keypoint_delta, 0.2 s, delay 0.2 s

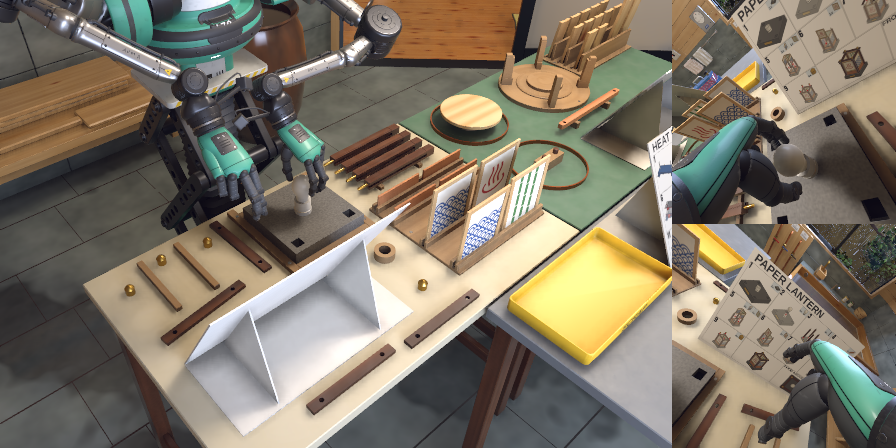R -174 745 895, 0 100 0, 66 0 -75, 96, tips 15 -12 123, 24 105 124, 6 106 125, -10 40 66, -21 39 59. L -71 859 1079, -1 100 1, -79 -1 62, 56, tips 15 -11 124, 24 -82 126, 6 -83 125, -10 -41 66, -22 -39 60. Base. Camera 980, 0 67 74, 100 -1 0

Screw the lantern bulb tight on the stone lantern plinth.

R500500500500500500500500500t500500500i499500500m500500500r500500499l500500500 L500500499524501482475500521t503477498i500512499m497512498r500500500l500500500 B500500500
